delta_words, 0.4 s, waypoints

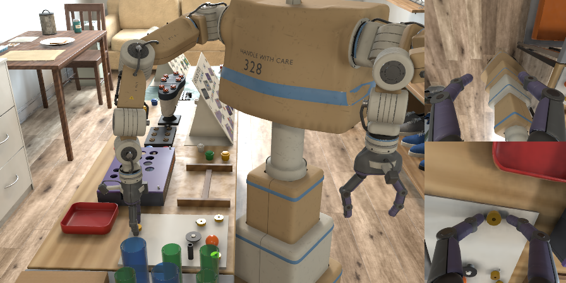R -221 724 1007, 0 100 1, -6 -1 100, 37, tips 0 -27 146, 0 27 146. L 323 537 784, 0 100 0, -100 0 -2, 78, tips 0 48 146, 0 -47 147. Base. Camera 749, -1 43 90, 100 2 0

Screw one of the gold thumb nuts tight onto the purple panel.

R right 0 cw 1 close 8t500504500i500496500 L right 0 open 1t500500500i500499500 B500500501
